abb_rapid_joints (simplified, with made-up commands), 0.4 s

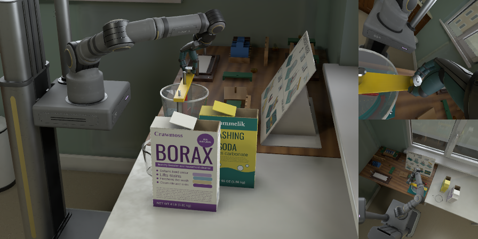R joints -131 -62 -94 82 -26 101 -106, 425 47 177, 0 1 -100, -78 62 1, 30, tips 12 18 104, 17 60 105, 3 60 105. Torso joints 486. Base. Camera 692 -1731 821, -15 89 -42, 99 16 -1
MoveAbsJ [-131.2,-61.8,-94.4,82.3,-25.7,101.1,-105.9], v10, fine, tool0;
g_MoveTo 30.0;
Set_thumb [12.1,17.8,104.3];
Set_index [17.4,60.4,105.0];
Set_middle [3.2,60.4,105.2];
Set_torso [485.9];
Set_base [0.0,0.0,0.0];

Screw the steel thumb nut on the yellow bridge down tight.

MoveAbsJ [-134.2,-62.4,-94.5,80.1,-27.8,105.4,-110.5], v30, fine, tool0;
g_MoveTo 29.3;
Set_thumb [12.2,18.0,104.3];
Set_index [17.4,60.2,104.9];
Set_middle [3.2,59.6,105.2];
Set_base [0.0,0.1,0.0];
